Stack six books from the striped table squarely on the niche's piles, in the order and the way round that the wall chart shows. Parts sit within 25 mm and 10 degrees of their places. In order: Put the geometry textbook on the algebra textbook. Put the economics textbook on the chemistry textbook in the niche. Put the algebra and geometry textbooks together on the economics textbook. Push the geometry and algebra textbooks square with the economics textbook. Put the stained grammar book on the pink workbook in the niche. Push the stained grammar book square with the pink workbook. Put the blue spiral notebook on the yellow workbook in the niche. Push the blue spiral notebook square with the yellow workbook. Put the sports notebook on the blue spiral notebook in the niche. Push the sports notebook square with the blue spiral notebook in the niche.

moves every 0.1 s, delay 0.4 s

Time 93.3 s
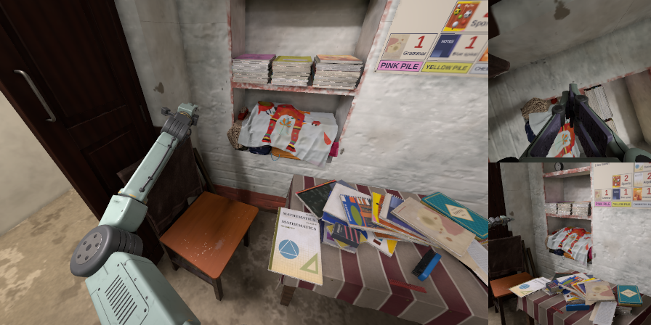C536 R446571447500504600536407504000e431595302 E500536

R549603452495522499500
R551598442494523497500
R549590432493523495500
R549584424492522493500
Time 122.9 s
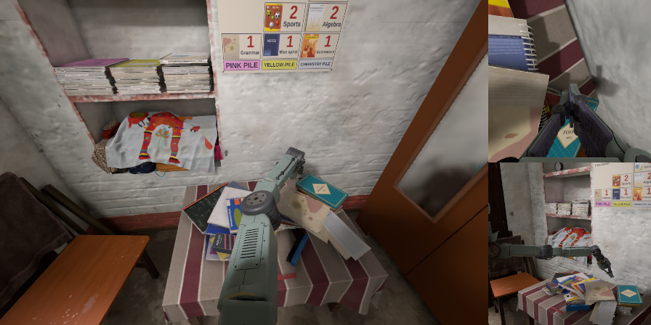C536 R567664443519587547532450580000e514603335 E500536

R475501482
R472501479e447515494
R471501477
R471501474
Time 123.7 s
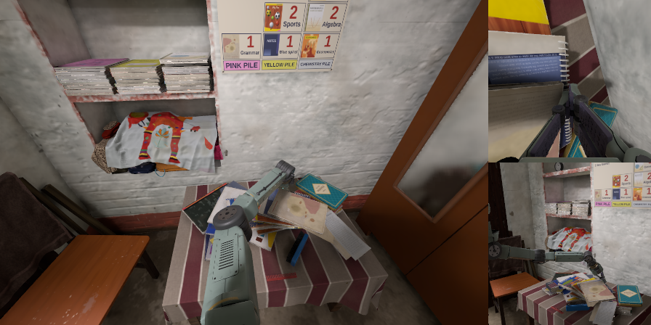C536 R554674433519586547532449580000e491615331 E500536

R483502471
R484499473
R491484483e483496494
R496469492500500500540
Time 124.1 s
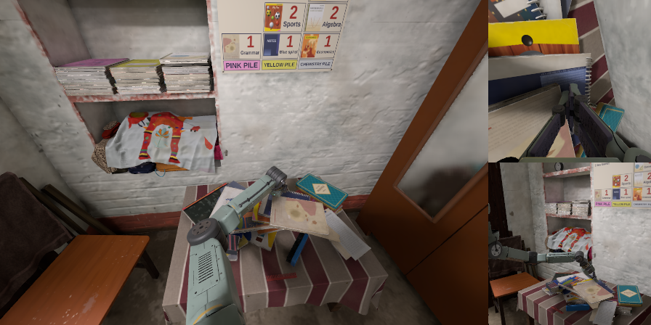C536 R544673422519586547532449580000e474622324 E500536

R498470486505502497500
R498483473510504494500
R497495464513506492500
R497498460515507491500
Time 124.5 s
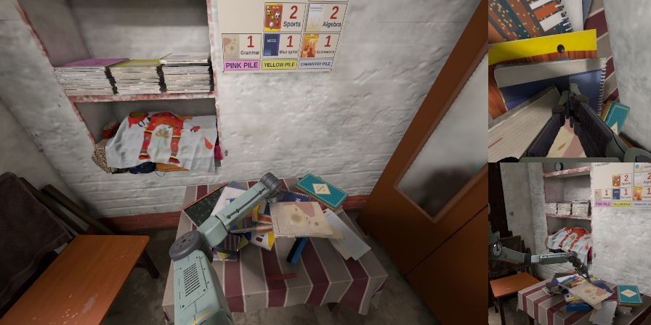C536 R539671412519586547532449580000e465625318 E500536

R498499458516507491500e475534441
R498499457516506491500
R498499458516506490500
R498499457516507490500
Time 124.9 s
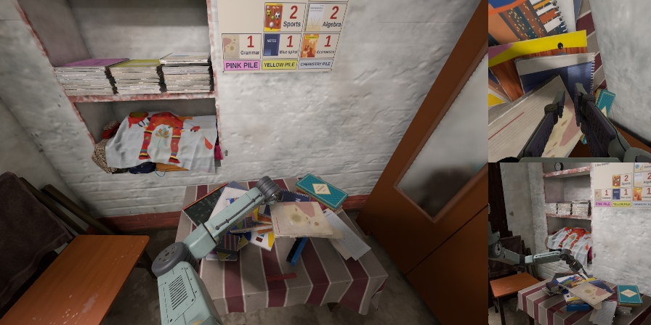C536 R537663402527578556532437571020e455630307 E500536

R497498458516507491500
R497500457516507491500
R494503458515506490500
R490507459515506490500
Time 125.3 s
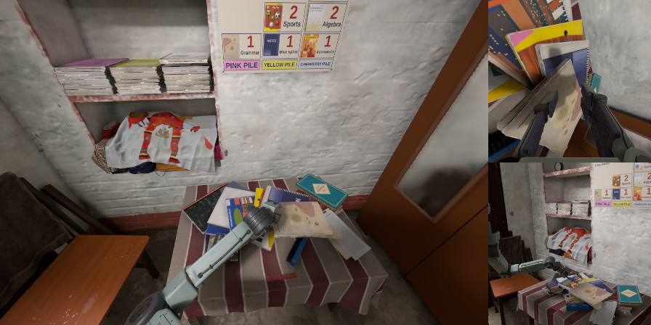C536 R536662384542558570527418551040e446644280 E500536

R482516460515504490500
R478522463514502490500
R483517476509501493500
hold
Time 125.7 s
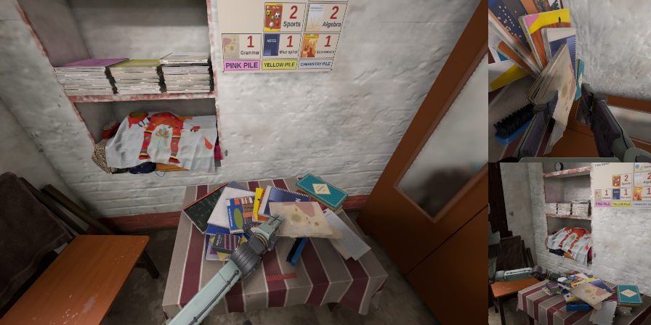C536 R535661366555533577519406528040e440647252 E500536

hold
R500502500499500500500
hold
hold
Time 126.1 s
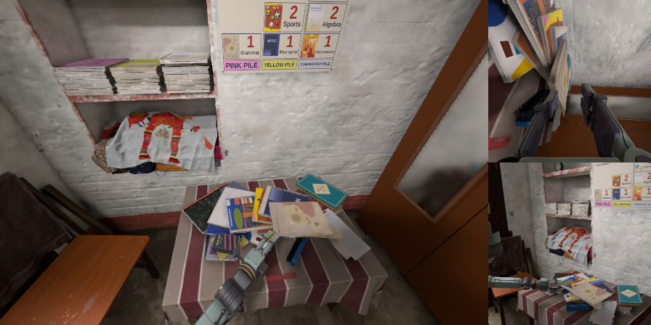C536 R528667352560511579507401508040e440645230 E500536

hold
hold
R499501500
R499503500
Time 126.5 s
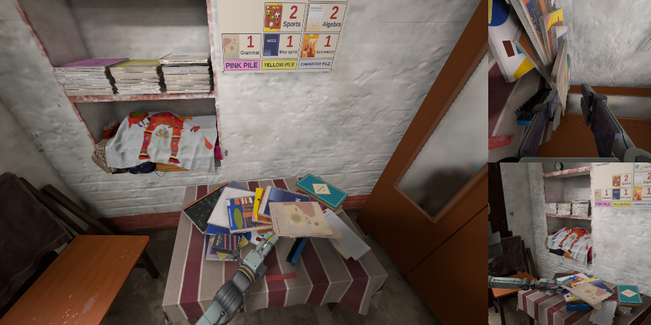C536 R527668351561511579506401508040e440644230 E500536

R500503500
hold
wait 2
R500516502504501497500
R501529505507501495500
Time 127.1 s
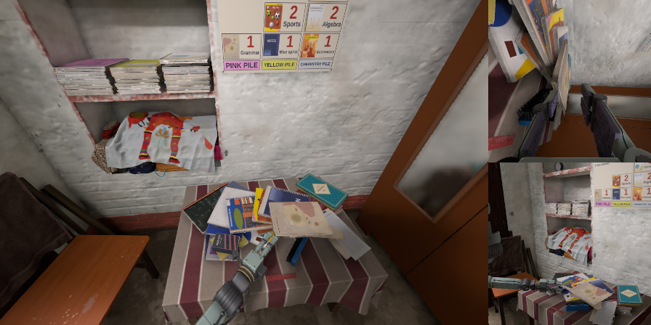C536 R527669351561511579506401508040e440644230 E500536

R506527511506501495500
R512516517
R518507523501500499500
R521502526
R522500528
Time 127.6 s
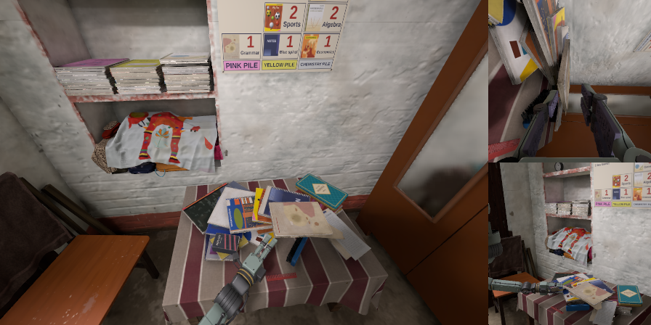C536 R527675352562504579503400503040e443647231 E500536

R520500525
R515500519
R509500511
R503500505
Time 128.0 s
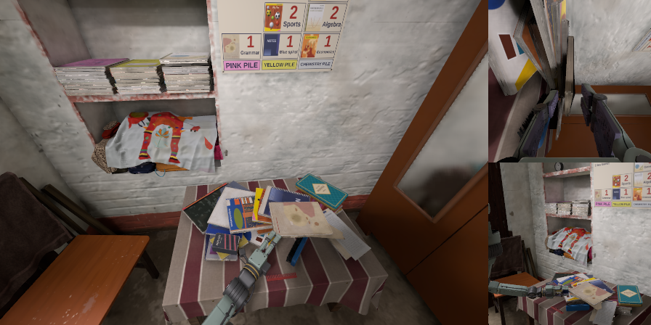C536 R534679362562500578500400500040e449654240 E500536

hold
hold
R500499500500500500460
hold
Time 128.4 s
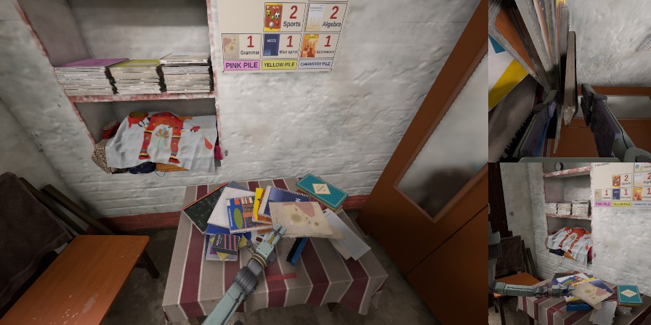C536 R541679370562500578500400500040e454658248 E500536

R500500500
hold
hold
hold
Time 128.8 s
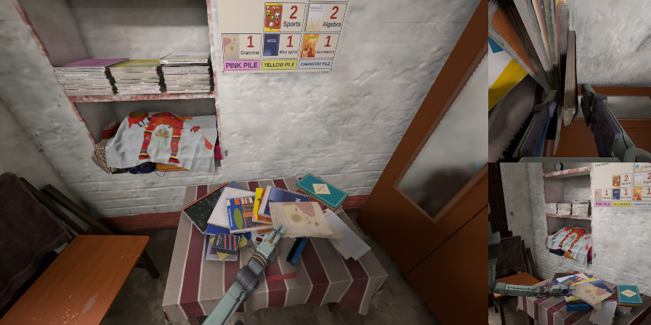C536 R541679370562500578500400500039e455658248 E500536

hold
hold
hold
hold
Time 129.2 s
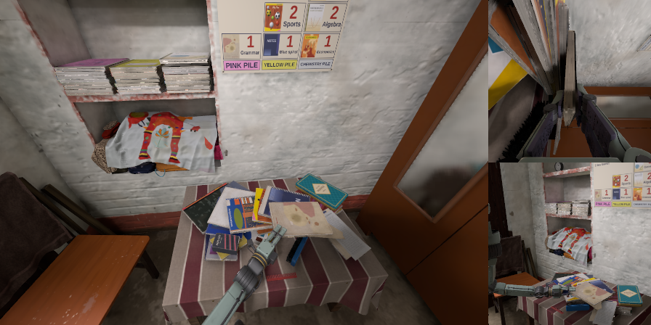C536 R541679370562500578500400500017e455658248 E500536

R499488500
R499474500
R500459500
R500448500
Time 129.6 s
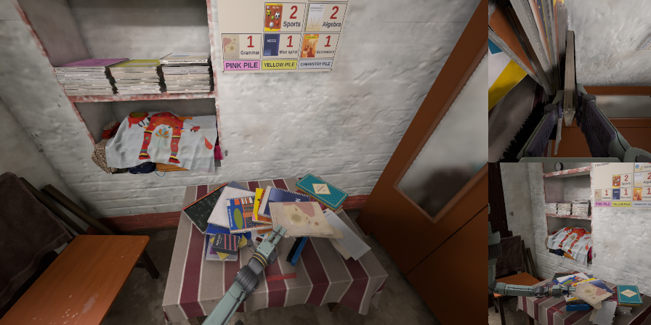C536 R541679370562500578501400500016e455658248 E500536

R495445503503499497500
R489446506503497497500
R482447510503495497500e497498500
R477449513503494497500e498499501
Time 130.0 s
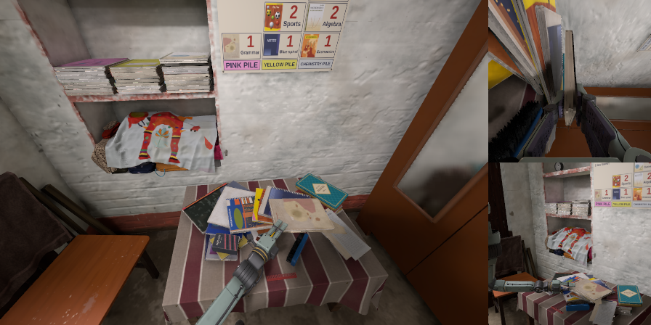C536 R541668370562504579503400503016e451656249 E500536

R474451514503494498500e498498503
R474451514503494498500e498497506
R474450514503493498500e498497509
R474451514502493497500e498497512
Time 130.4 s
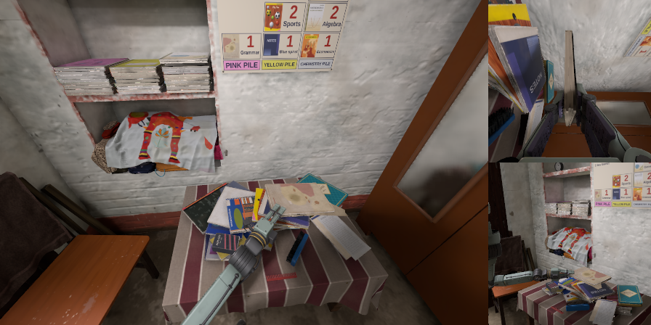C536 R535645373557503582502400502016e447653250 E500536

R474450513502493497500
R474450511503494498500
R474449509504494498500
R474450508503493498500
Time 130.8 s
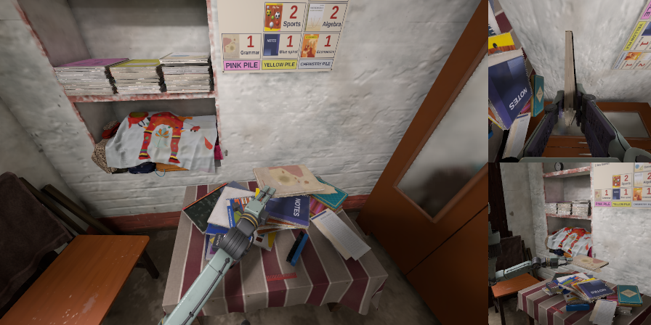C536 R524625379549503587502400502016e444650254 E500536

R474449506503492498500
R474449503503491498500
R474449501503488498500
R474448500503485499500
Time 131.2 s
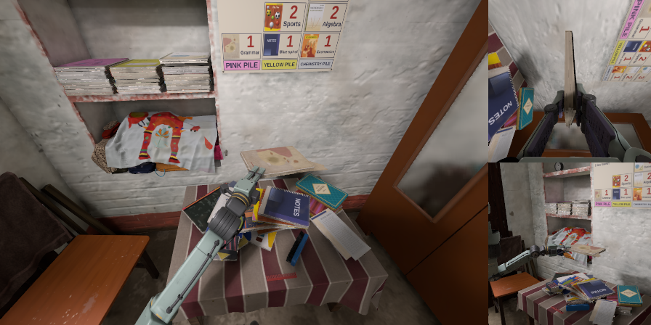C536 R513605384541503591502400502016e440645263 E500536

R474449498504483499500
R474449496504483499500
R474449494504483499500
R475448492504483499500
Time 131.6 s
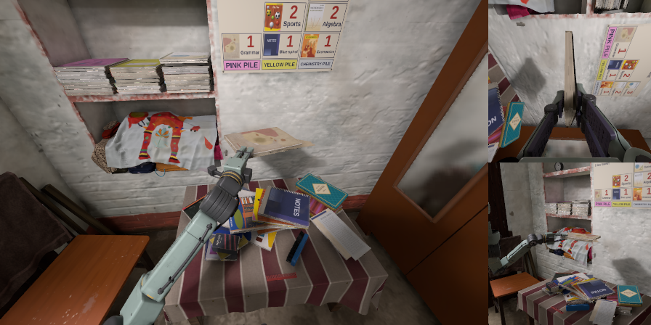C536 R502584385525504597501400503016e435637273 E500536

R475449491503484499500
R474447490503483500500
R474447489504483500500e497451521
R475448489504483500500e498451517
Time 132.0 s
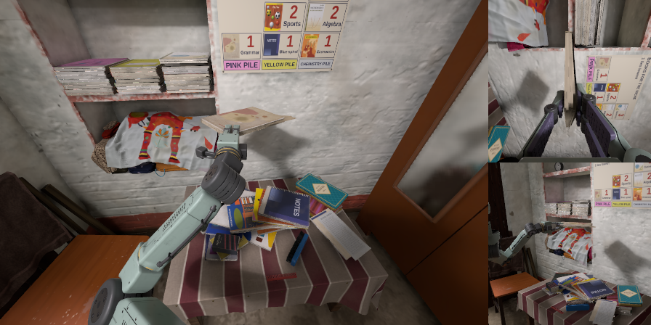C536 R491563383498503600501400503016e433624288 E500536

R475449490503483500500e500450514
R477452490503484500500
R485469493504490501500
R495489497
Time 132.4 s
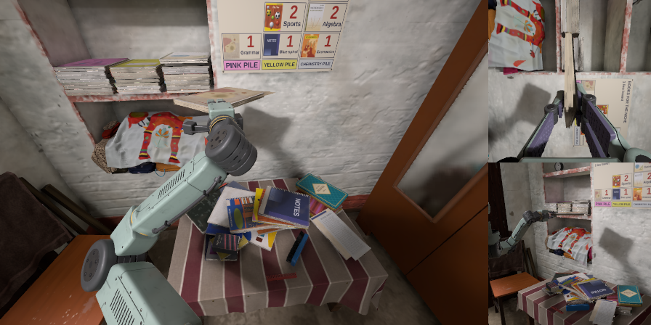C536 R480541378473503596500400503016e431602300 E500536

hold
R500499500502500500500
hold
hold
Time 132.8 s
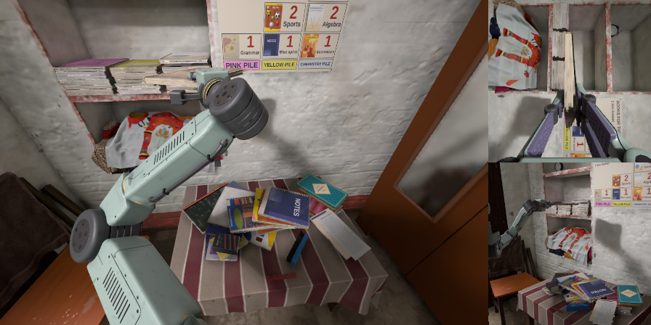C536 R472525375455502589500400502016e432583305 E500536

hold
B502503502
B505509506
B508515511
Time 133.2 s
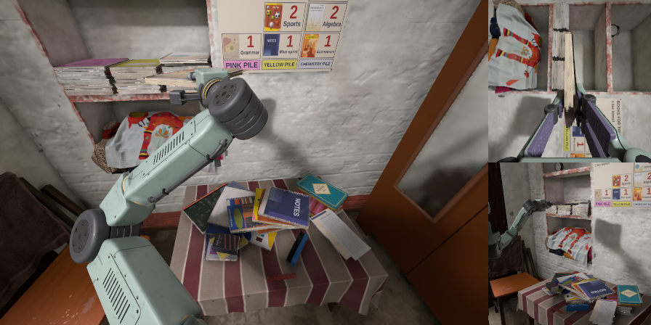C536 R472526375456503590499400502016e432583305 E500536

B512521516
R499499500503500501500 B515526520
R499499500504500501500 B517531523
B519536526
B521538528
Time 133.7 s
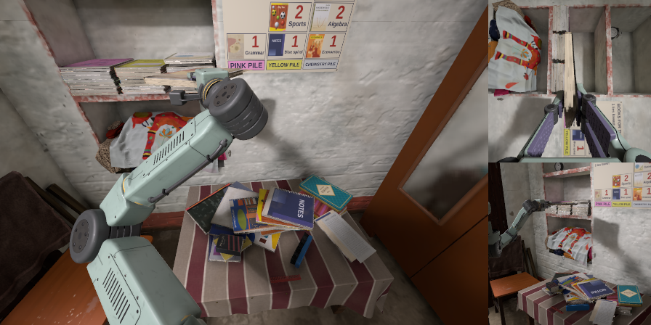C536 R473526375456502590499400502016e432583305 E500536

R500498500503500500500 B522541530
B523543532
B523544532
B523542531
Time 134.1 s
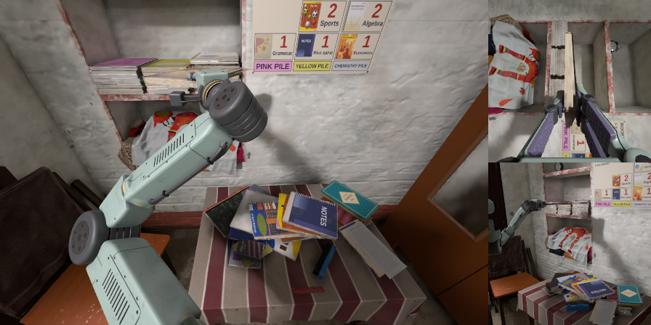C536 R472526375456501590500400501016e432583305 E500536

R502498499503500501500 B523541531
B522539530
B519536527
B518533524
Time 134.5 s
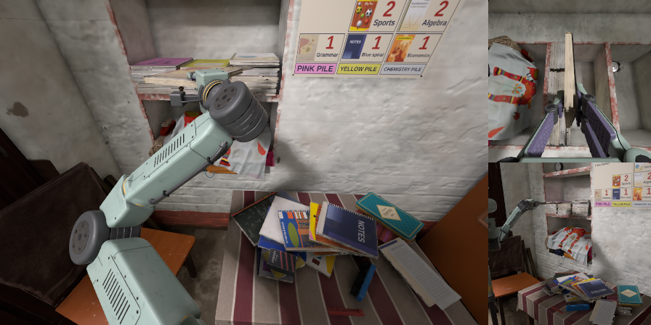C536 R472526375455501590500400501016e432583305 E500536

B515529521
B513523517
B509517513
B506511508
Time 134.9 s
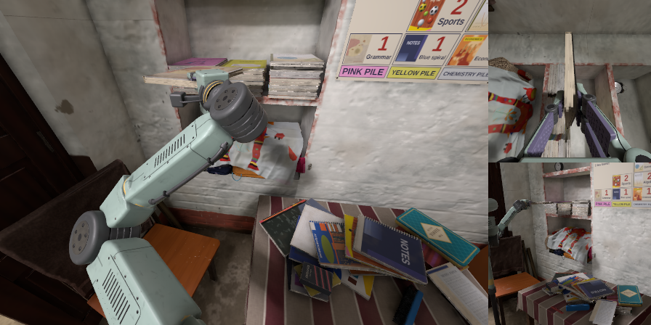C536 R473526375455500590500400500016e432584305 E500536

hold
hold
hold
R500498499
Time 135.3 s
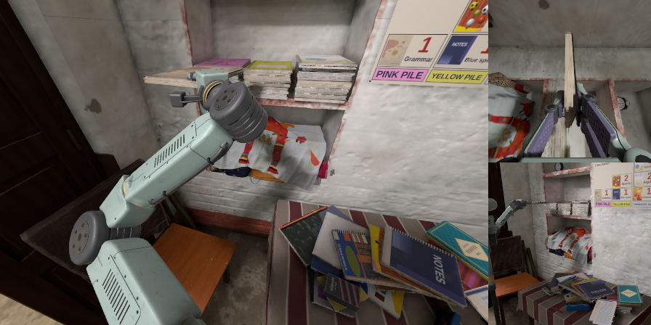C536 R472526375455500590500400500016e432584305 E500536

hold
hold
hold
R503492521503496500500
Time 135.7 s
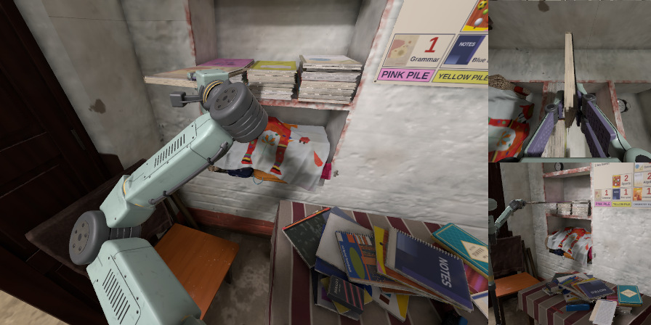C536 R473526375456500590500400500016e432584305 E500536

R506488542503491500500
R510487551502490501500
R510488551502491501500
R509489549503493501500e528479522
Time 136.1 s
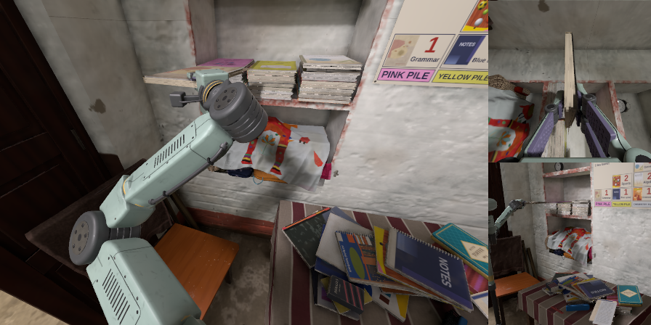C536 R472526375455500590500400500016e432584305 E500536

R509492549503494501500
R510495549
R511498549
R512500547
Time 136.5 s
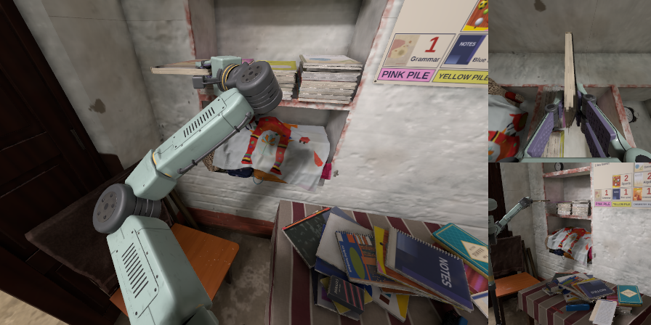C536 R475521394443501582500400501016e443574316 E500536

R512500546
R512500547
R511500548e532489513
R511500546e535488513
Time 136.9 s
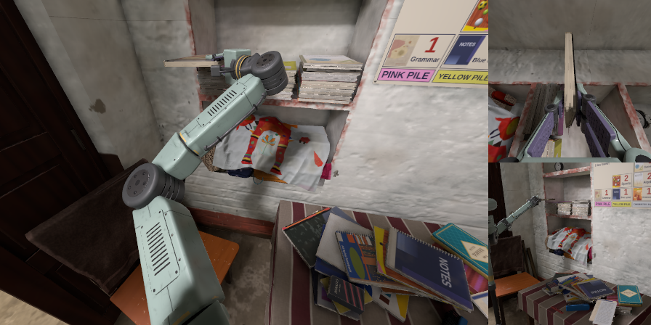C536 R479520416438501579499400501016e455569324 E500536

R511499545
R511502541
R509504536
R507508526
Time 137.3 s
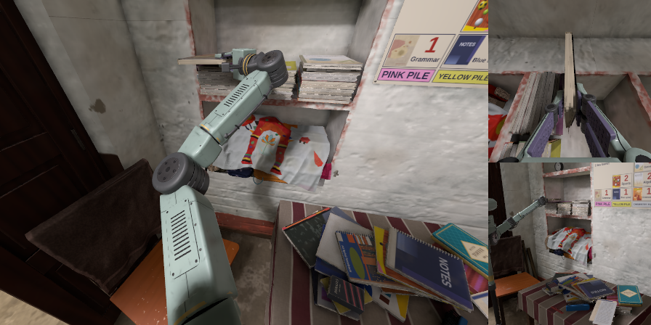C536 R483521436438501579499400501016e468566330 E500536

R505510517
R503509509503500501500
R502507504500500501518
R501503501
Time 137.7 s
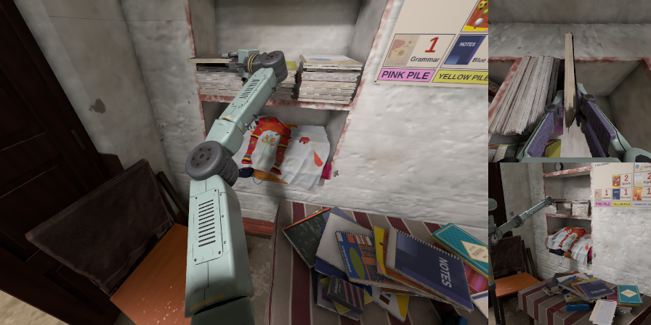C536 R487523454439501579499400501016e486562334 E500536

R500501500500500500500
hold
hold
hold
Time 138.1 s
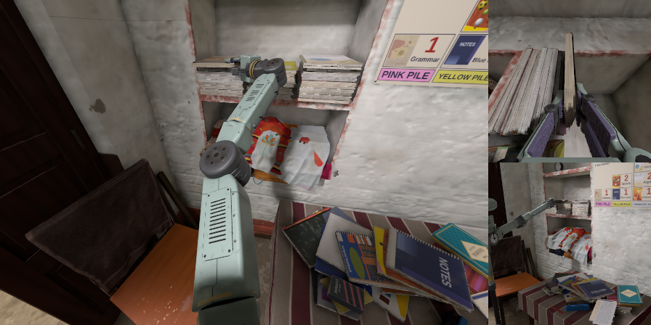C536 R488527460439500579500400500017e491563335 E500536

hold
hold
hold
hold
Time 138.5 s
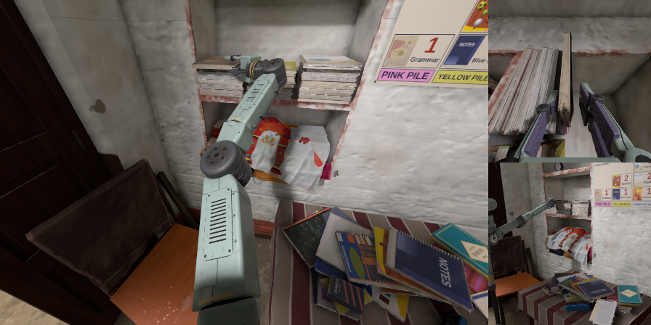C536 R488528460439500579500400500034e492563336 E500536

R501500500
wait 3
R493500493500507500500
R486501485500514500500
R478501480500516500500
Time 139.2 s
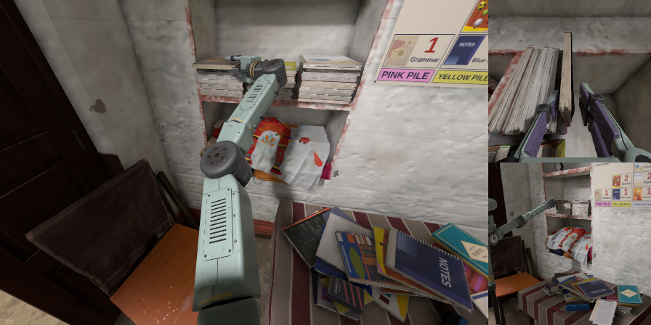C536 R488528460439500579500400500034e492563336 E500536

R480499480500517500500e440518481
R483499483500517500500e447514479
R483499486500517499500
R483499491500517499500
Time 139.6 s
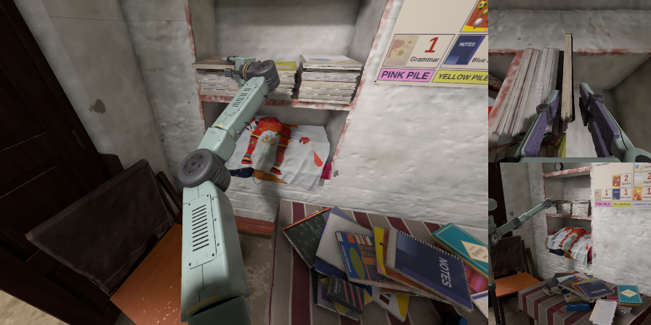C536 R485528456449500586500400500034e479568334 E500536

R484501496500517500500
R485500500500517500500
R485500500500517500500
R485500500500517500500
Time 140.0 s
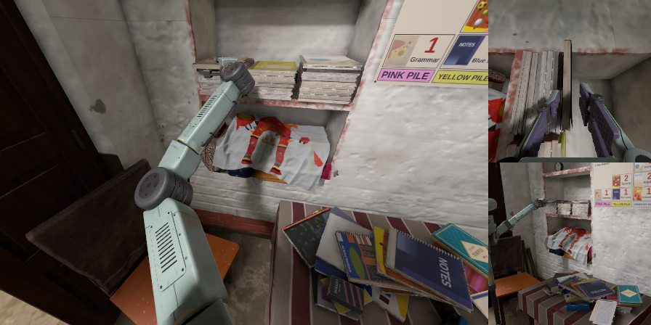C536 R478528449471500596500400500034e457574326 E500536

R486500501499516500466
R491498501497512500500
R498498501494508501500
R501498501493506501500
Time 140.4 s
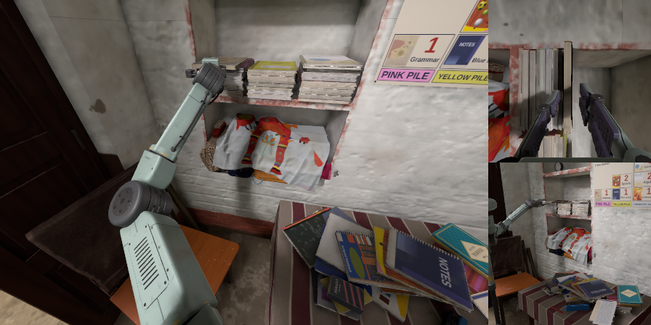C536 R471528448495500600500400500034e446577318 E500536

R501498501492506501500
R501498501492506501500
R501498502492506501500
R502499506
